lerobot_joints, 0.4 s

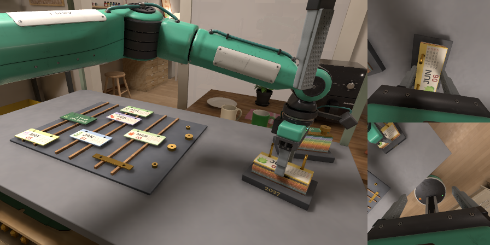R joints 118 27 -90 102 -63 97 -103, 498 -60 334, 0 0 -100, 0 -100 0, 110. L joints 96 19 -108 66 102 -78 -25, 727 124 65, -1 0 -100, -94 -35 1, 57. Torso joints 619. Base. Camera 269 -131 387, 48 76 -43, 86 -51 4
{"right_j1.pos": 118.1, "right_j2.pos": 26.9, "right_j3.pos": -89.9, "right_j4.pos": 102.3, "right_j5.pos": -62.8, "right_j6.pos": 96.9, "right_j7.pos": -102.9, "right_grip.pos": 100, "left_j1.pos": 95.9, "left_j2.pos": 19.4, "left_j3.pos": -108.0, "left_j4.pos": 66.3, "left_j5.pos": 101.9, "left_j6.pos": -77.9, "left_j7.pos": -24.7, "left_grip.pos": 52, "t1.pos": 619.2, "forward.pos": 0.0, "left.pos": 0.0, "turn_left.pos": 0.0}

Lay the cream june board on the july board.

{"right_j1.pos": 118.1, "right_j2.pos": 26.9, "right_j3.pos": -89.9, "right_j4.pos": 102.3, "right_j5.pos": -62.8, "right_j6.pos": 96.9, "right_j7.pos": -102.9, "right_grip.pos": 100, "left_j1.pos": 95.5, "left_j2.pos": 19.6, "left_j3.pos": -108.0, "left_j4.pos": 66.4, "left_j5.pos": 101.5, "left_j6.pos": -77.3, "left_j7.pos": -24.6, "left_grip.pos": 69, "t1.pos": 619.2, "forward.pos": 0.1, "left.pos": 0.0, "turn_left.pos": 0.0}
